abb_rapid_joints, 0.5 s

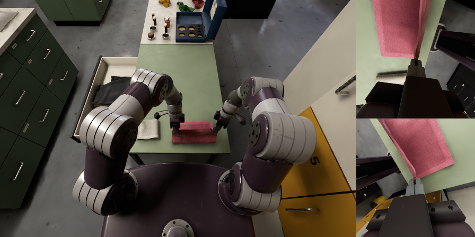R joints 11 28 69 56 16 44 -94, 390 -206 232, -23 24 -94, 90 -31 -30, 5. L joints -24 41 45 68 12 39 -76, 386 10 233, -25 -3 -97, -97 0 25, 4. Torso joints 833. Base. Head 0 60. Camera 12 -1 1019, 50 0 -87, 0 -100 0
T_ROB_R: MoveAbsJ [10.5,28.4,68.7,55.5,16.1,44.2,-93.6], vmax, fine, tool0;
T_ROB_R: g_MoveTo 4.8;
T_ROB_L: MoveAbsJ [-24.4,40.9,45.5,67.7,12.0,38.7,-75.7], vmax, fine, tool0;
T_ROB_L: g_MoveTo 4.4;
Set_torso [833.0];
Set_base [0.0,0.0,0.0];
Set_head [0.0,60.1];

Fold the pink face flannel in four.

T_ROB_R: MoveAbsJ [9.6,53.7,47.8,46.5,15.4,52.5,-86.2], vmax, fine, tool0;
T_ROB_R: g_MoveTo 6.6;
T_ROB_L: MoveAbsJ [-21.1,61.7,30.5,55.7,11.0,49.1,-77.3], vmax, fine, tool0;
T_ROB_L: g_MoveTo 0.0;
Set_base [0.2,0.1,0.0];
